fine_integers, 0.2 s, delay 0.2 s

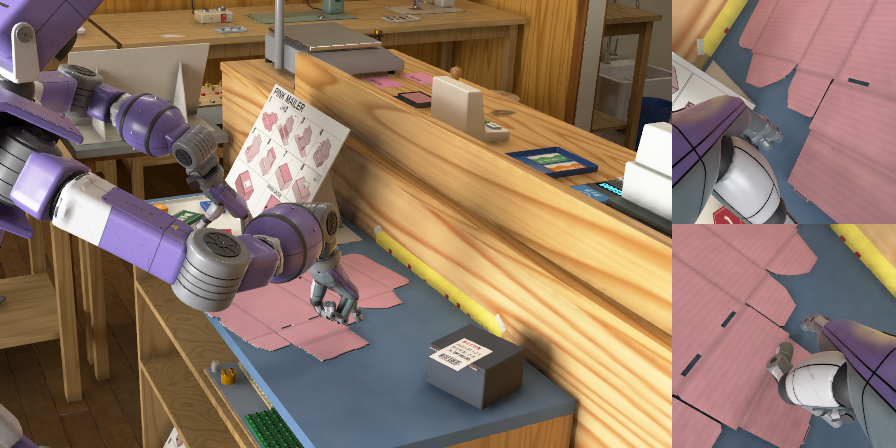R 545 -193 833, -33 -7 -94, 92 21 -34, 0, tips 41 81 90, 27 143 96, 6 38 67, -9 35 62. L 507 226 847, -21 23 -95, -94 21 25, 96, tips 15 12 123, 21 -106 124, 4 -106 125, -13 -107 122. Base. Camera -124 -1613 1670, 41 83 -37, 90 -43 3
54529,-19349,83304,-18111,-22619,3974,0,4105,8054,9030,2700,14328,9640,555,3821,6721,-919,3508,6225,50748,22604,84660,18980,-24255,-4810,9600,1504,1200,12308,2109,-10568,12423,398,-10622,12529,-1254,-10689,12155,0,0,0

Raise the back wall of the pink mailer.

54518,-19374,81462,-18118,-22616,3966,0,4141,8055,9011,2690,14273,9707,557,3783,6737,-917,3531,6194,50746,22542,82823,18981,-24256,-4805,9600,1504,1199,12309,2109,-10568,12423,398,-10622,12529,-1254,-10689,12155,4,24,0
